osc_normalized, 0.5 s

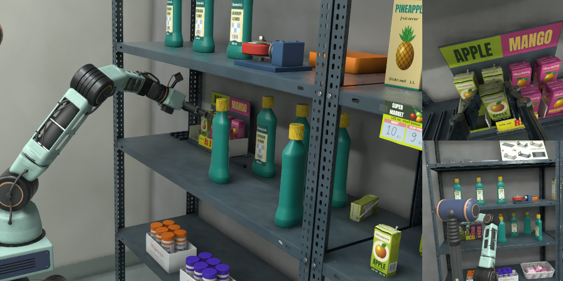R 736 162 125, 89 -2 -45, 1 -100 6, 46. Base. Camera -264 -1479 532, 52 82 -25, 85 -53 3

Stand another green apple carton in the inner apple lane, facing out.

[0.000, -0.001, -0.149, -0.012, 0.006, 0.000, 0.37, 0.000, 0.000, 0.000]
